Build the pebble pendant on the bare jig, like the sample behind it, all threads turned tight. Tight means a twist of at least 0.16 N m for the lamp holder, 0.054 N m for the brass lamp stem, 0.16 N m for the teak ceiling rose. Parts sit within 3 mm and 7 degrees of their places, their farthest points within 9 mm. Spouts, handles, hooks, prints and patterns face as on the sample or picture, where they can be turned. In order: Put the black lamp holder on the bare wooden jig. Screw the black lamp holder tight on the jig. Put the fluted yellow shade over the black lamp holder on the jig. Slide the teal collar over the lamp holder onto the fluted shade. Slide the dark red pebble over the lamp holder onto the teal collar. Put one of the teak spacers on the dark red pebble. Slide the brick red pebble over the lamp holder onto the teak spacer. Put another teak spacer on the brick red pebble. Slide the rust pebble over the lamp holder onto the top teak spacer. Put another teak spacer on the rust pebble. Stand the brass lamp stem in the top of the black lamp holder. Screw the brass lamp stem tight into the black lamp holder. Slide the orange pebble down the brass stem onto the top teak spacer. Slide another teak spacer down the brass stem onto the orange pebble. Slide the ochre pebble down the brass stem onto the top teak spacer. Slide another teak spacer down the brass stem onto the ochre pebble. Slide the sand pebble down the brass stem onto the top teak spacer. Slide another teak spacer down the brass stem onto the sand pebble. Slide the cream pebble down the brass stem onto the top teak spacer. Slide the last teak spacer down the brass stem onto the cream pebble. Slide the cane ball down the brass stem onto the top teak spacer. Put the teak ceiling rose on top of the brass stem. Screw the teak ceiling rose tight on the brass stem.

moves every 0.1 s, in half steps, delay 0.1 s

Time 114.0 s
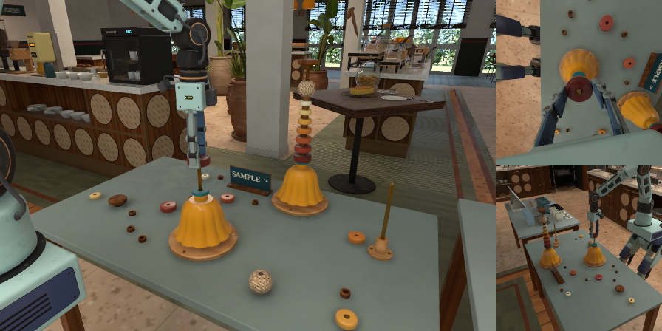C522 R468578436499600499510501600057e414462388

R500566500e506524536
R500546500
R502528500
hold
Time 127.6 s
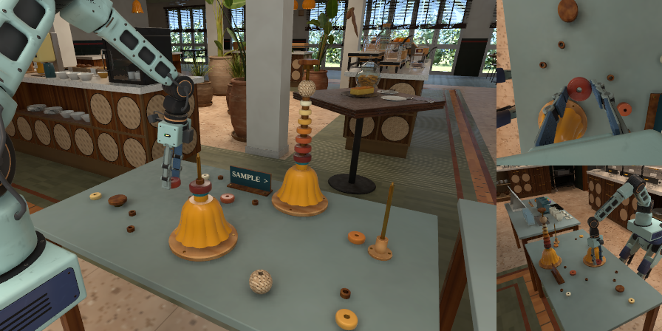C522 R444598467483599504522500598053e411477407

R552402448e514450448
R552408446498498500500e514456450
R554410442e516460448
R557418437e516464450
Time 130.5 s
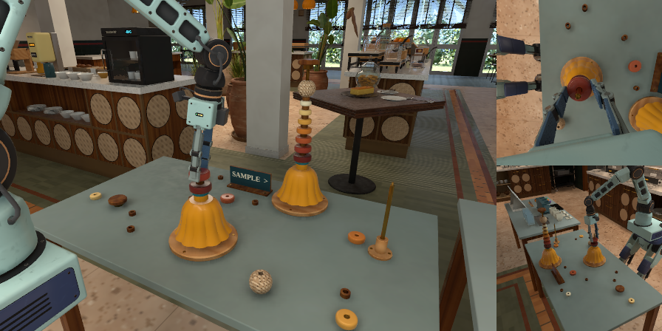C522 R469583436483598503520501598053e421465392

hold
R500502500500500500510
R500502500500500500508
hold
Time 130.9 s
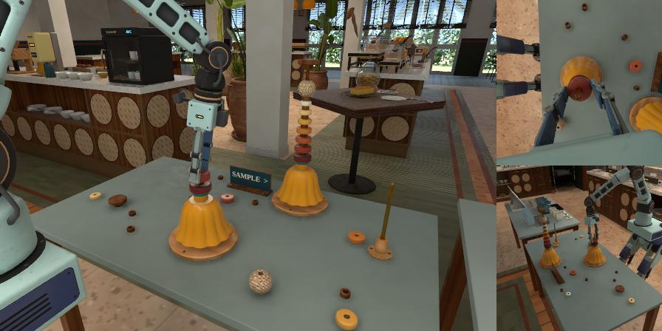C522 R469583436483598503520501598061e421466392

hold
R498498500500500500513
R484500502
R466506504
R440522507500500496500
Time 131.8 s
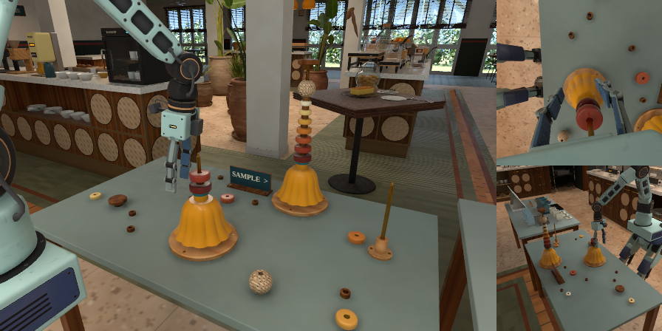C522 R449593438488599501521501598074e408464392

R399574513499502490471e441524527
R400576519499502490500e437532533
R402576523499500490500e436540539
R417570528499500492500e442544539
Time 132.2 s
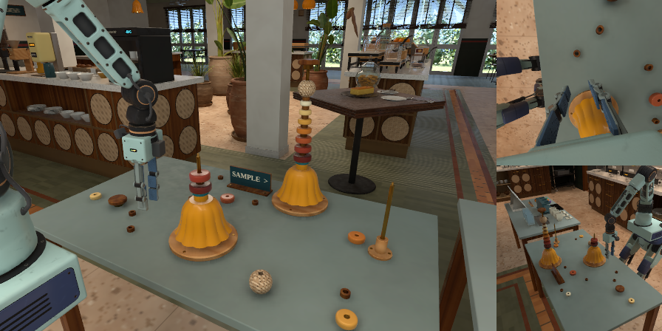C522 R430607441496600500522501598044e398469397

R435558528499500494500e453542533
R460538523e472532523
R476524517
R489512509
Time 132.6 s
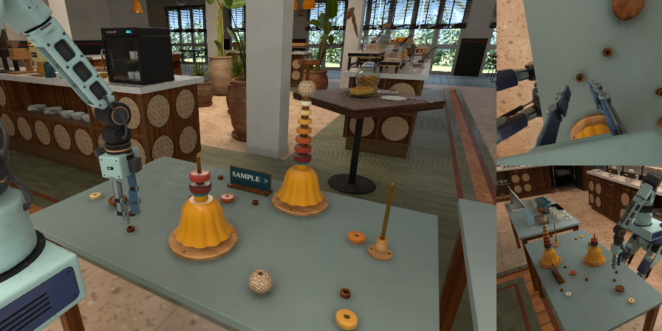C522 R415620447501600499522501598044e387479405

hold
hold
hold
hold
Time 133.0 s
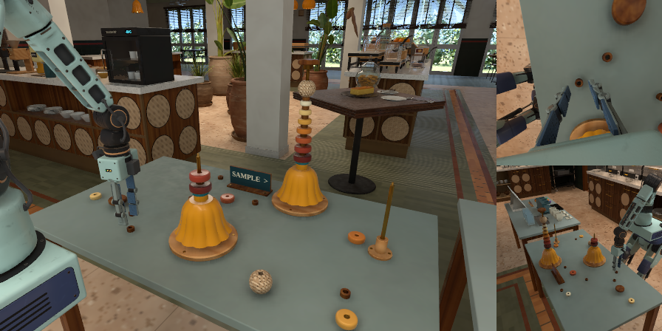C522 R414621447500600499522501598044e387479405

R500510500
R500522500
R500534500
R500538500
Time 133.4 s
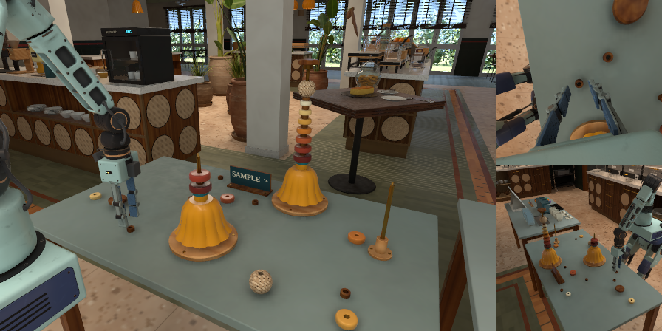C522 R414625447500600499522501598044e388481408

R500532500
R500520500
R500510500
hold
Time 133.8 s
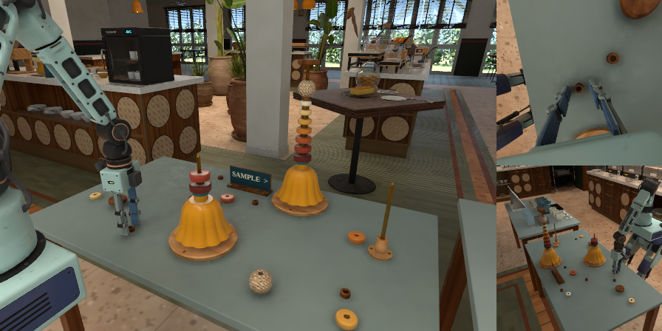C522 R414630447500600499522501598044e389484411

hold
R500498500500500500467
hold
R500500500
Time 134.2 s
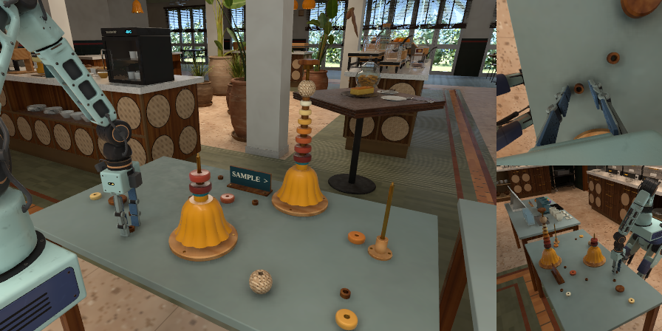C522 R414631447500600499522501598040e389484411

hold
hold
hold
hold
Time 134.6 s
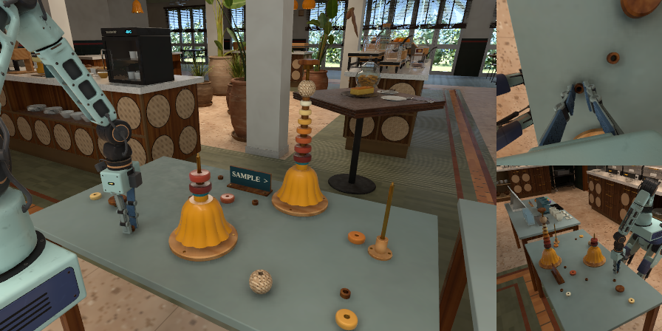C522 R414631447500600499522501598021e389484411

hold
R504486500
R508468499
R518440496e496464468
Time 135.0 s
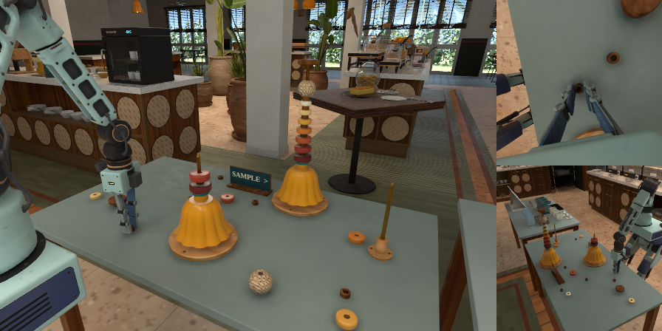C522 R415629447500600499522501598020e389482409

R532418494500498500500e501454456
R545404493500494500500e512448450
R555400492498490500500
R565400491498490500500
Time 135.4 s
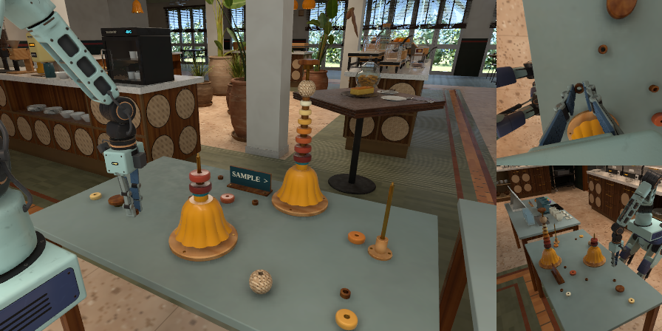C522 R422610446500600500519500598020e392471398

R571406490498490500500
R579406489500488498500e531464456
R579410489500486498500e530472462
R583412489500486498500e532476466
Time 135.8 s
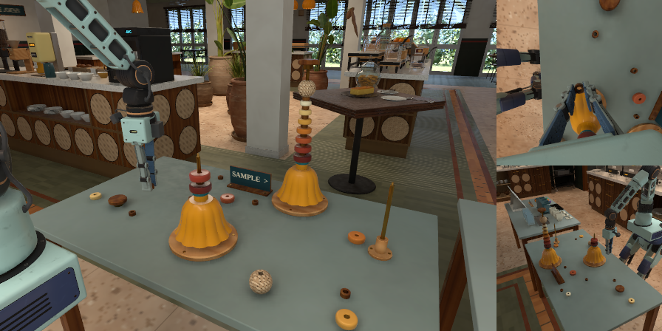C522 R438590444500600500510500599020e399462388

R585420486498486500500
R589420484498486500500
R585428482500486500500
R578438479500486498500
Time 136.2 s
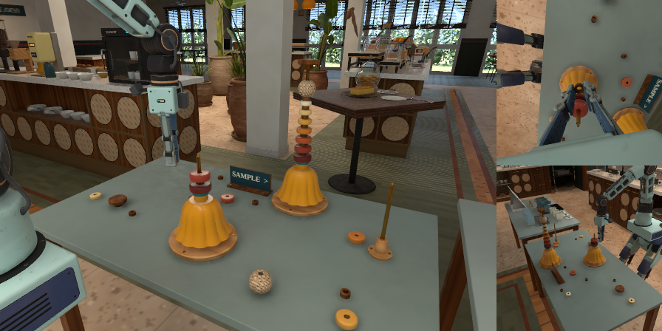C522 R456572441500600499500501600020e408458382

R564456479500490498500
R544474483498494498500
R525488487
R509498493500498500500
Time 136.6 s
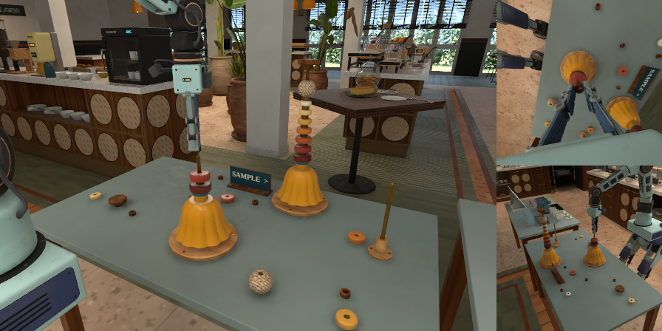C522 R468564437500600499493501600020e411458380

R504500496e496500502
hold
hold
hold
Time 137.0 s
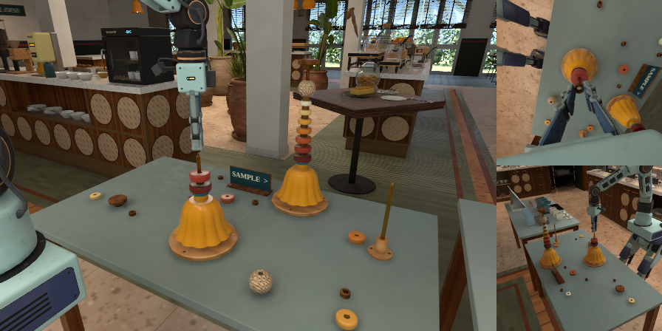C522 R469563436500600499493501600020e411458381

hold
R500508502
R500516502
R500518500
R500516500
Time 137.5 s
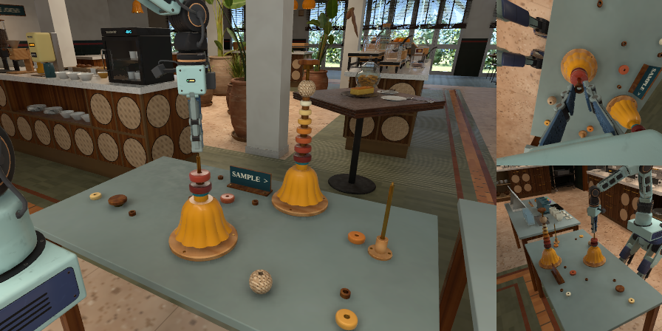C522 R469566436500600499493501600020e411458382

R500514500
R500514500
R500518500
R500526500
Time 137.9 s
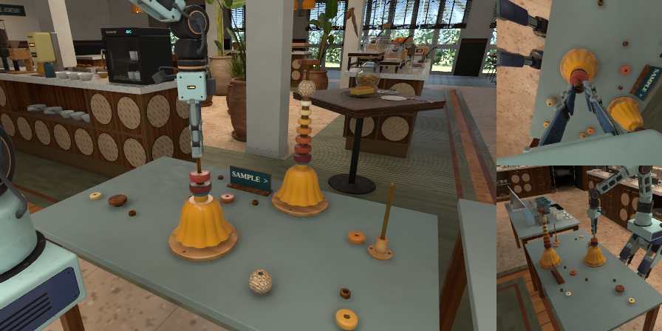C522 R469569436500600499493501600020e412459384

R500538500
R500548500
R500538500
R500524500
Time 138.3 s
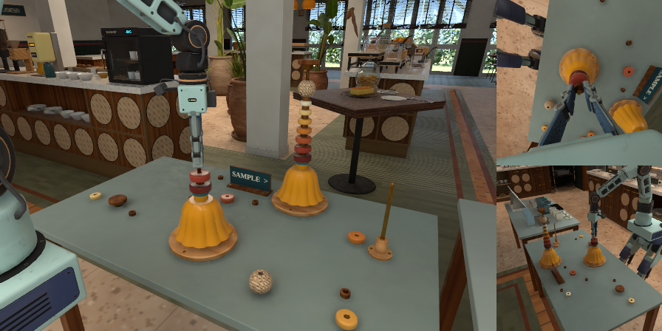C522 R469577436500600499493501600020e413461387

R500510500
hold
hold
R500500500500500500510
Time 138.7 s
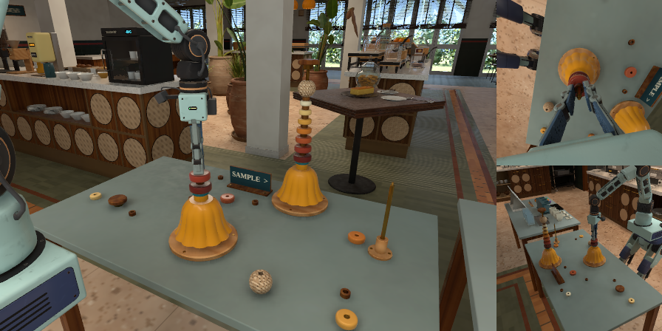C522 R469579436500600499493501600020e413462388

R500500500500500500508
hold
hold
R506498503500500500513
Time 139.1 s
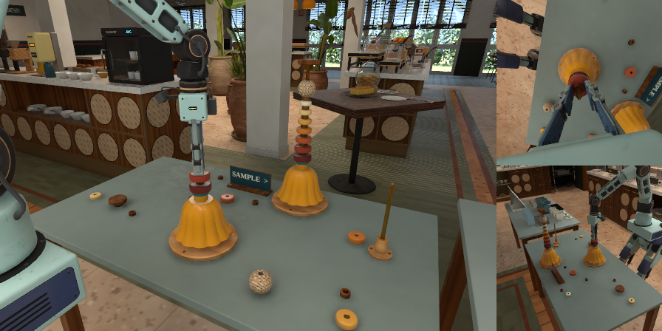C522 R469579436500600499493501600029e413462388

R519492506
R534494520500504500500e511518525
R549502543500508502500e522536550
R552522569500514504500
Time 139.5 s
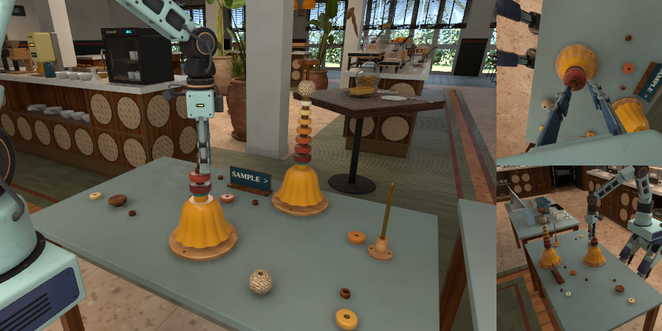C522 R475578441499600499496501600042e416466394

R546542587500522504500
R533558597500526504508
R521568600500526504500
R515572599502526504528e532594567
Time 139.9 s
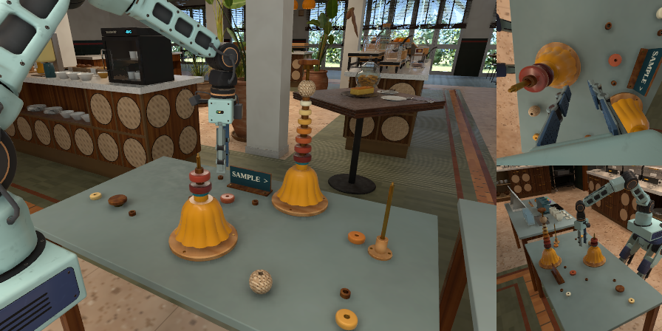C522 R483590461495600498513502599050e425483410

R509576598504526504500e529598559
R501578595504522504517
R496582593504518504500
R491578584504512502500
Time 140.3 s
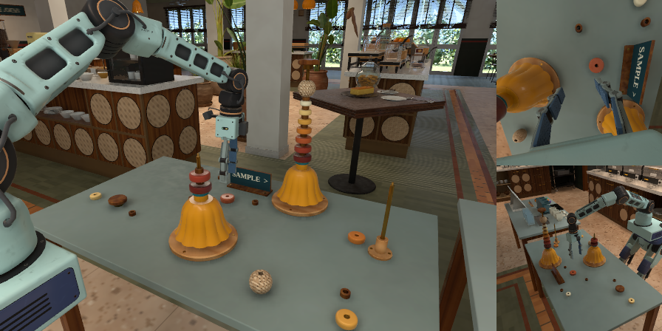C522 R484607481492600500529502596073e433505422

R490570570502508500500
R488552552
R492536533
R496518519
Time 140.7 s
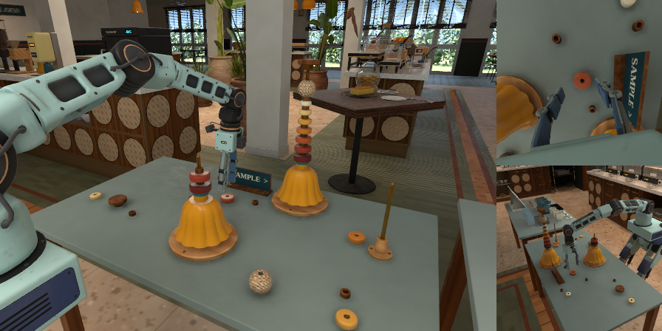C522 R482619492492600500532502595073e437522425

hold
hold
hold
hold
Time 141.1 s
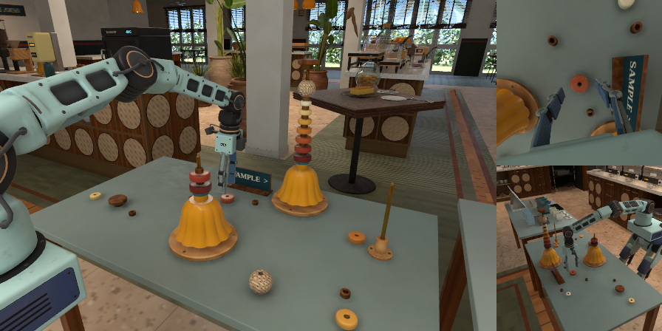C522 R482620493492600501532501595073e437523425

hold
R500512500
R500526500
R500540500
R500546502
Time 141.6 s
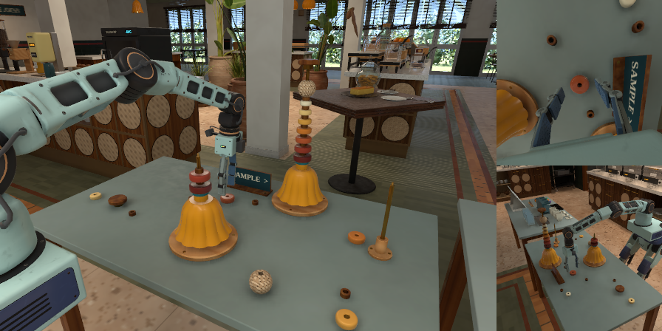C522 R482623493492600501532501595073e438525426

R500540500
R500524500
R500510500
hold
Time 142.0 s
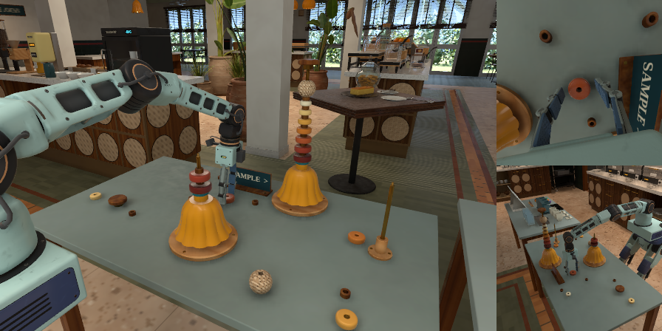C522 R482630493492600501532501595073e439529426

hold
R500498500500500500467
hold
R500500500
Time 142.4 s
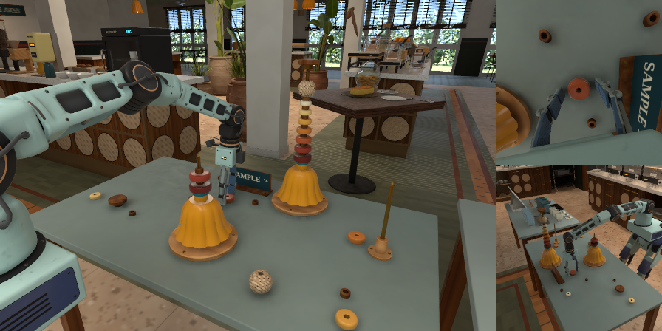C522 R482630493492600501532501595068e439529426

hold
hold
hold
hold
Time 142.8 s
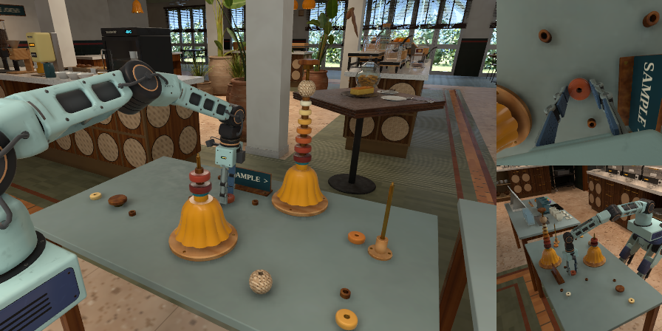C522 R482630493492600501532501595049e439529426

hold
R502486496
R501468488e484466500
R500436478502496500500e475432497
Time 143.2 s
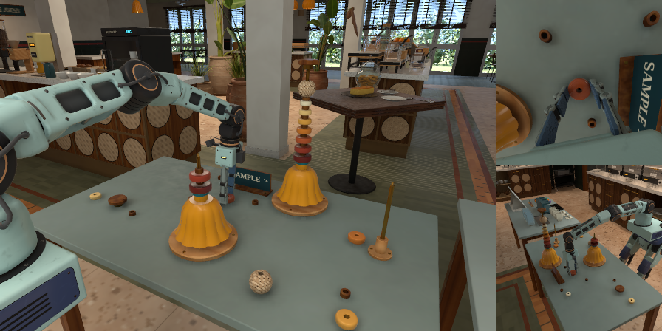C522 R482629493492600502532501595049e437526426

R500412466500494500500e473412489
R499394452498492500500e471400479
R494394444498490500500e471400473
R491390437498488500500e468396463
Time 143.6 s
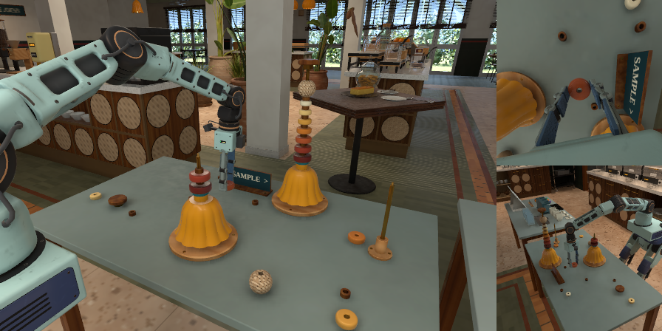C522 R482610485492600502528500596049e431505422

R488392431498486500500e469400457
R486400427496484500500e470408451
R483404423496484500500e472414445
R481406418498482500500e471416437
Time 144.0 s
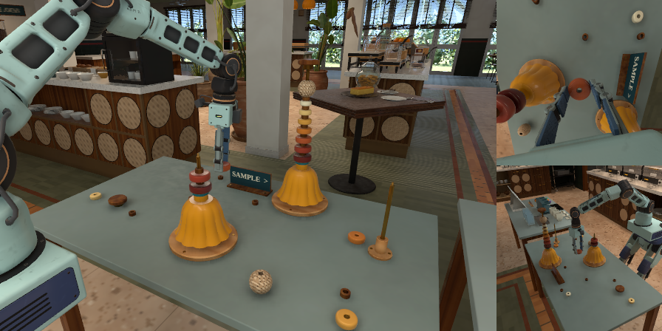C522 R479587470492600501517500598049e424483411

R480412414498480500500e472420431
R476418412498478500500e474426427
R476426408496478500500e475430420
R474442412496480500500e477442424
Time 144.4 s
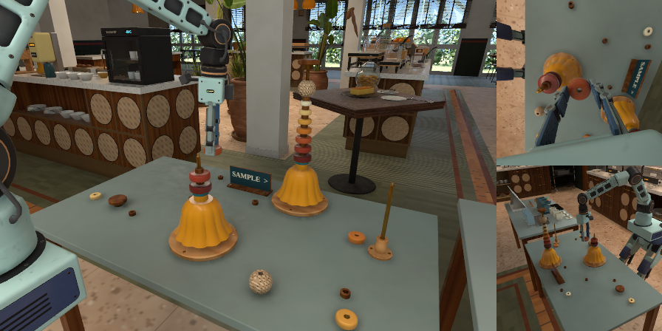C522 R474569451492600500502500600049e417466393

R476464428498484502500e483458436
R480486450
R488500469498496500500
R494504487
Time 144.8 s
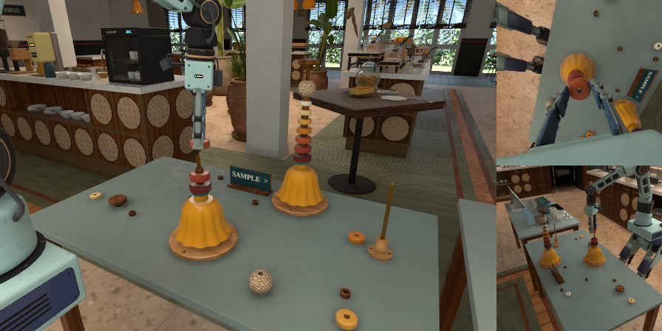C522 R469562437492600500493500600049e414459383

hold
hold
hold
hold
R500506500
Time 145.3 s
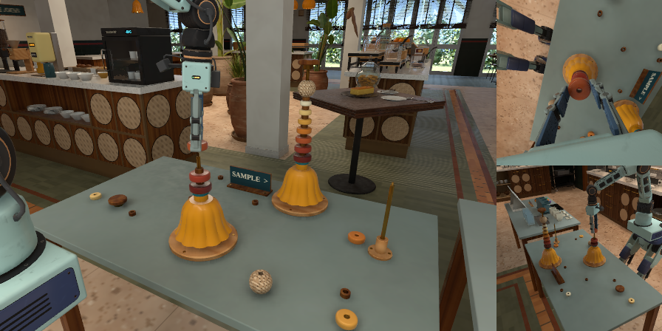C522 R468563436492600499492501600049e414459382

R500514500
R500516500
R500514500
R500514500
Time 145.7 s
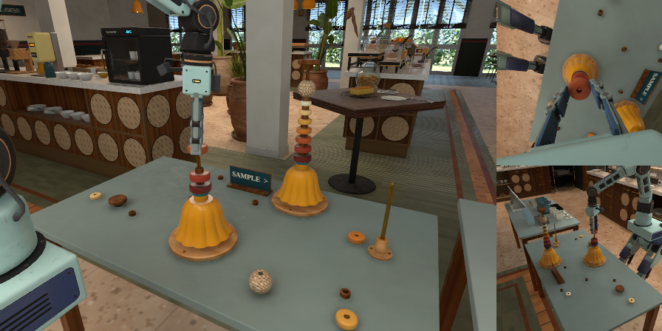C522 R468565436492600499492501600049e415459384

R500514500
R500514500
R500518500
R500528500
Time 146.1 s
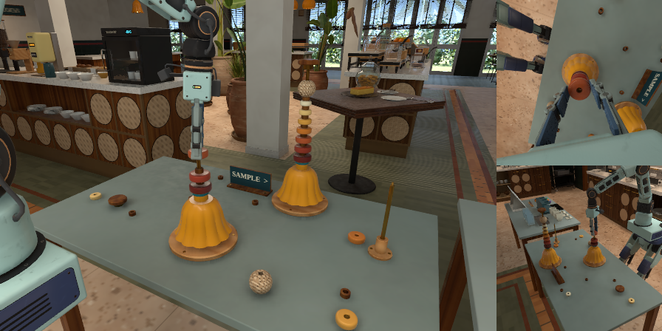C522 R468569436492600499492501600049e415460385

R500534500
R502528500
R500520500
hold
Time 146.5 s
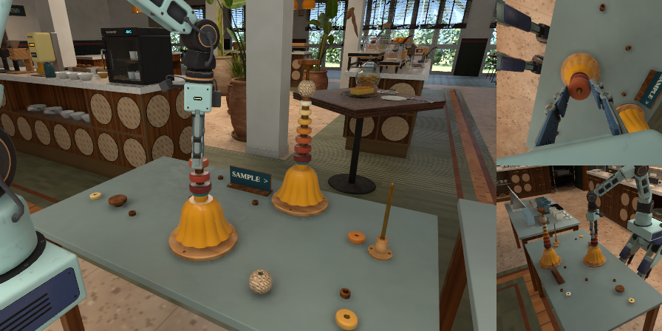C522 R469575436492600499492501600049e416462388

R500502500
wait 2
R500502500500500500510
R500502500500500500508
hold
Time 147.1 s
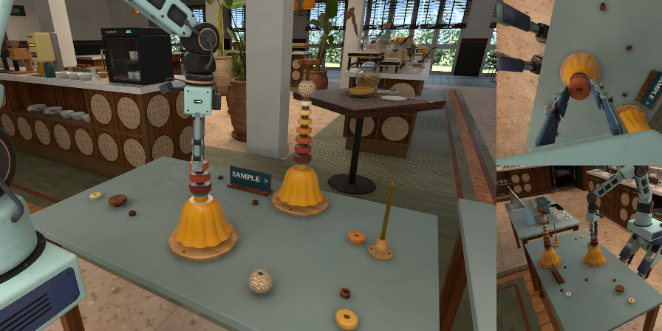C522 R468576436492600499492501600051e416462388

hold
R492500503500500500514
R479502506
R457514515500502498500e476500505
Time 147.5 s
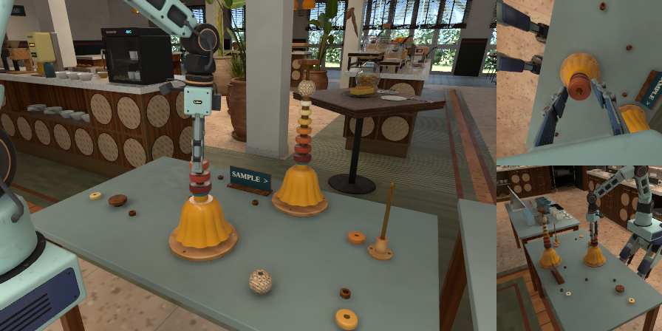C522 R467576437492600499492501600062e415462387

R434534526500504498500e465504512
R417552536500506496500e460510521
R406564545500506496500e457518527
R405570547502506496493e453526533
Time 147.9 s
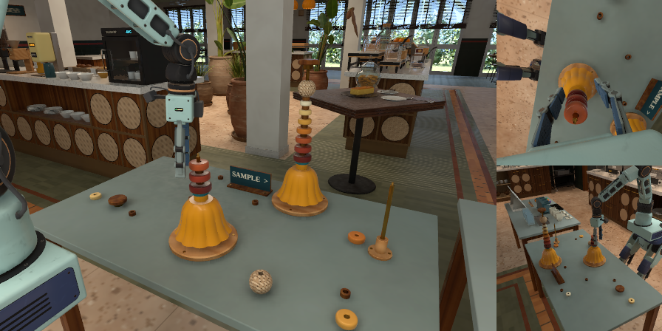C522 R453584443494600498496501600071e407464392

R403574549502506496500
R407572549502506496477
R407572553502506496500
R410574555500506496485e447552546
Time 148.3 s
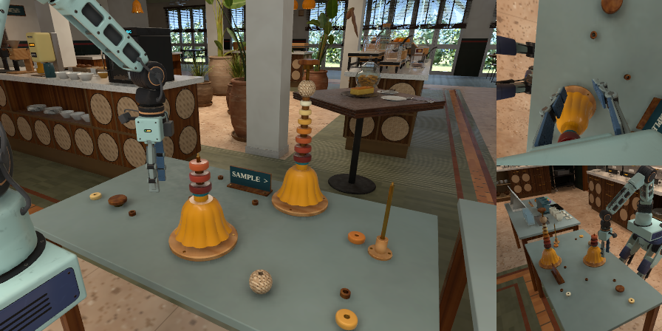C522 R432600453498600499500501600053e396472401

R410574557500504498500e445560546
R418570554502504498500e450560542
R431558550e461552533
R450544540502502500500e475542525
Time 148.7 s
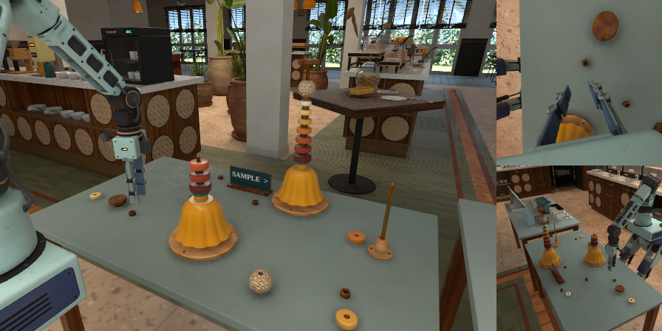C522 R414616465500600498504502600043e385485410

R467528528e486528516
R483514514e495514507
R494504505e498504502
R500500502
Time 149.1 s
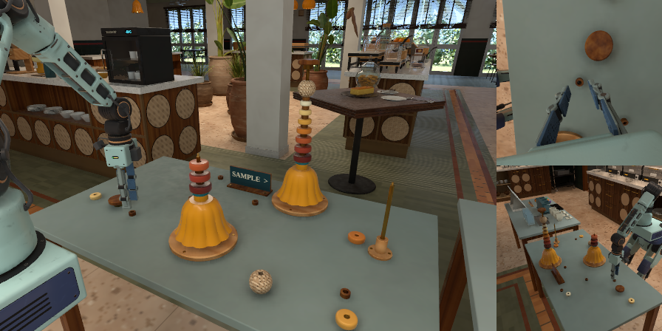C522 R407621470500600498504502600043e383490412

hold
hold
hold
R500510500
R500522500
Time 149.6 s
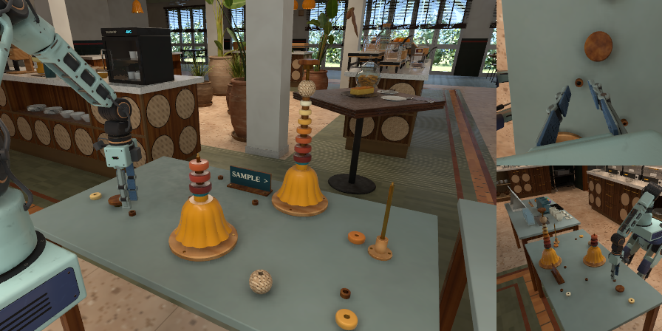C522 R407621470500600499504501600043e383490413

R500534500
R500540500
R500532500
R500522500
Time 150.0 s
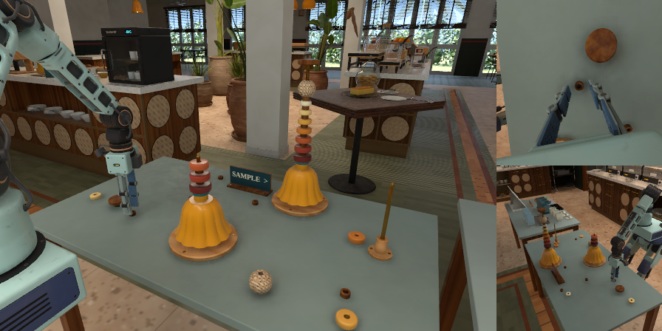C522 R407629470500600499504501600043e384494416

R500510500
hold
hold
R500500500500500500467
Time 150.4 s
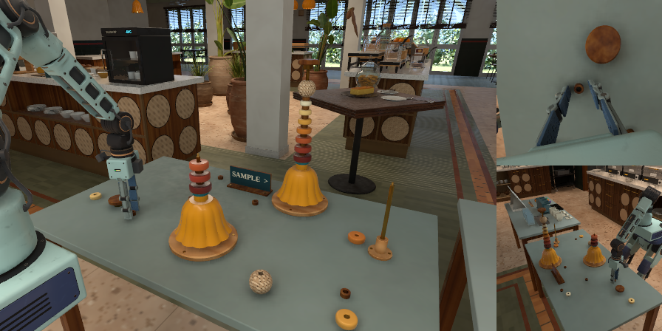C522 R408631470500600499504501600043e384495416

hold
hold
hold
hold
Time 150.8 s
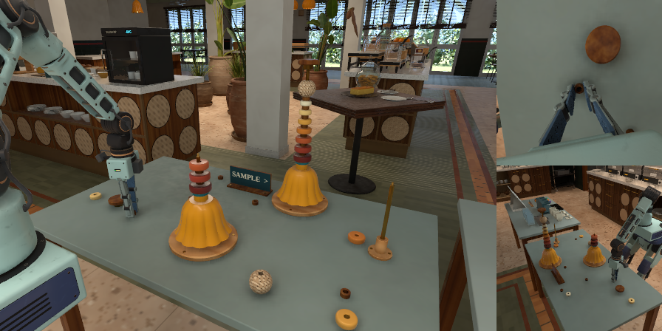C522 R407631470500600499504501600021e384495416

hold
hold
hold
R504484498
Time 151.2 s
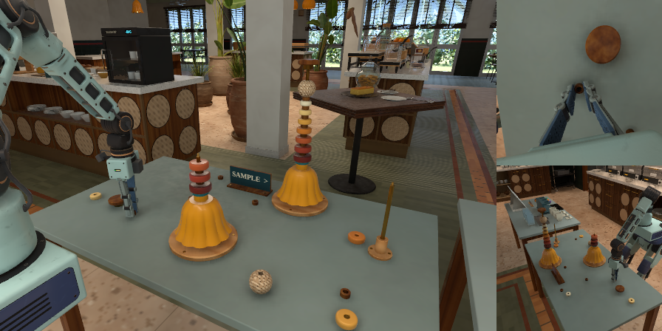C522 R408631470500600499504501600020e384495416

R509462495
R525432487e505454471
R540410479e512440462
R555398474500498500500e525432455
